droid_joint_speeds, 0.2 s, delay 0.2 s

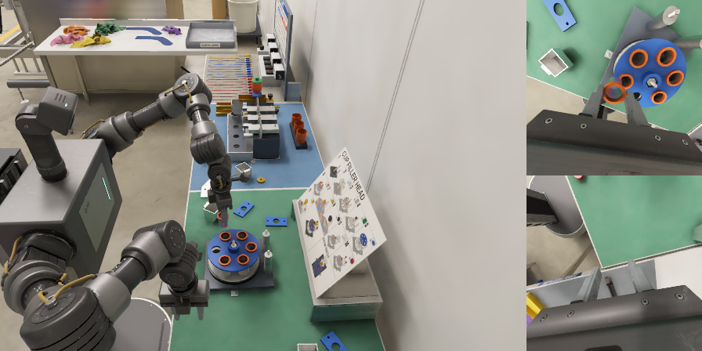R joints 134 44 -121 130 -72 25 -96, 411 -300 1018, 0 0 -100, 100 -5 0, 48. L joints 119 10 -112 104 -68 24 16, 491 83 981, 0 0 -100, 22 -98 0, 38. Torso joints 671. Base. Camera 538 -779 1869, 8 77 -64, 100 -8 3

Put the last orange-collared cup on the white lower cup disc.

[0.00, -0.01, 0.00, 0.01, 0.00, 0.00, 0.01, 0.56, -0.17, -0.27, 0.00, -0.11, 0.08, -0.12, -0.12, 0.75, 0.000, 0.000, 0.000, 0.00]
